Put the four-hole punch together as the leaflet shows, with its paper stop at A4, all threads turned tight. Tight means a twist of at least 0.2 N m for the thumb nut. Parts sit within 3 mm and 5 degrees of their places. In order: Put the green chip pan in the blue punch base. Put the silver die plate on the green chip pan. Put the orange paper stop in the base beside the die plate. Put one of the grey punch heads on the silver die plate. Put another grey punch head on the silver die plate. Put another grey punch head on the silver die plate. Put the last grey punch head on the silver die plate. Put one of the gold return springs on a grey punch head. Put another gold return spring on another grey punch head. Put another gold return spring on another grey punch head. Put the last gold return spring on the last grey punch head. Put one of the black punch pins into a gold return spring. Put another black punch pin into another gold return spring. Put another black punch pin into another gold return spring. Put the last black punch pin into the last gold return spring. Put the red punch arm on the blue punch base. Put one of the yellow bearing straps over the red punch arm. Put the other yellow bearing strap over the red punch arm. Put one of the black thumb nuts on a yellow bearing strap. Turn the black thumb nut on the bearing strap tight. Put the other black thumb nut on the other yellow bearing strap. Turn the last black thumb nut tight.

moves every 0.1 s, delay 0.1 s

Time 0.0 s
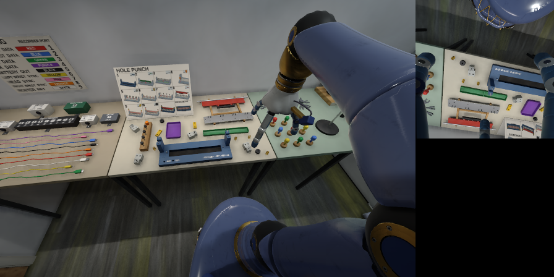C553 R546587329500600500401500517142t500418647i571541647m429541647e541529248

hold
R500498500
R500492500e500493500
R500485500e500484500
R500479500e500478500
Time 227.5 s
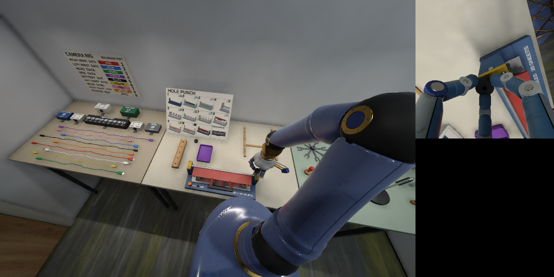C553 R560667331501600502400501491020t500481647i516508646m485509646e559536283

R499499501499555500500
R499499501500555500500
R499499500500556500500
R499499501500556500500
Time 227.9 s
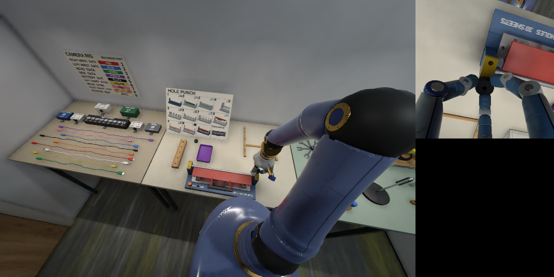C553 R560667331502600501419501559020t500481647i516508646m484509646e554536285

R499499501500555500500
R499499501500555500500
R500499501500555501500i484494492
R500499501500555501500
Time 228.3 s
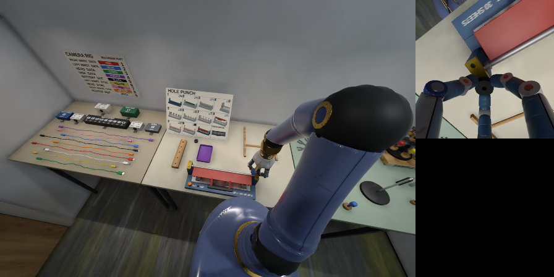C553 R560667331500600499498501600020t500481647i515508646m484509646e550536287

R499499501500555500500m513490492
R499499501500555500500
R499499500500555500500
R500499500500555500500
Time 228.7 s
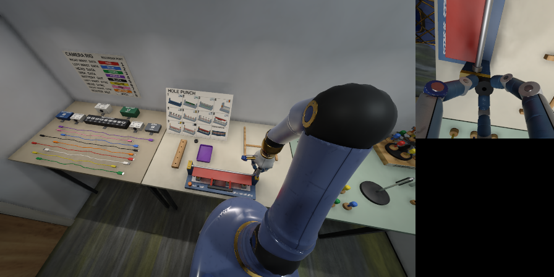C553 R560667331499600498564502577020t500482646i514509646m483508646e547537288

R500499500500555501500i486492492m515491492
R499499500500555501500
R499499500499555500500
R499499500499555500500
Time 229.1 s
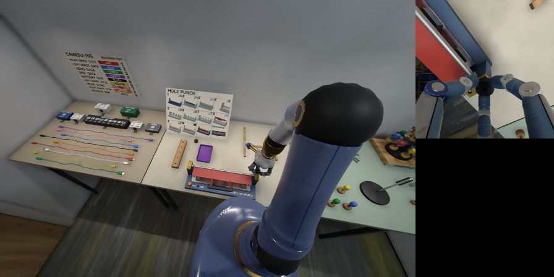C553 R560667331497600499600503495020t500482646i515510646m483509646e543537289

R499499500500555500500
R499499500500555500500
R499499500500555501500i486490492m515490492
R499499500499555501500
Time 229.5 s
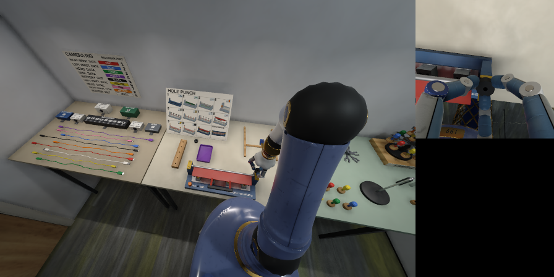C553 R560667331496600501564503423020t500483646i516510646m484510646e539537290

R498499500499555500500
R498499500499552500500
R498499500500532500500
R498499500500512500500
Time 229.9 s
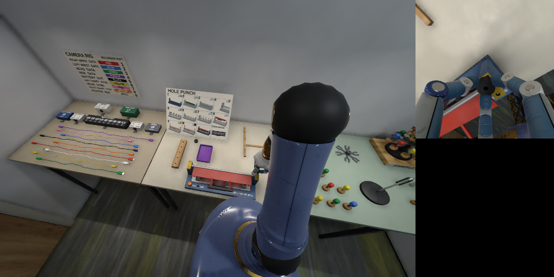C553 R560667331498600502510503401020t500483646i517509647m485510646e535538290

Rt500511495i483492491
hold
R500500500500500500500
hold
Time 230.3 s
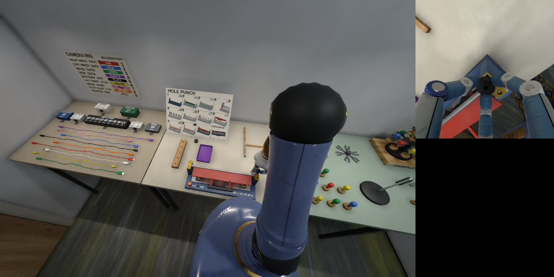C553 R561667331498600502508503400020t500482646i517509646m485510646e535538291

hold
hold
R500500500500500500500
Ri482493491m512489492
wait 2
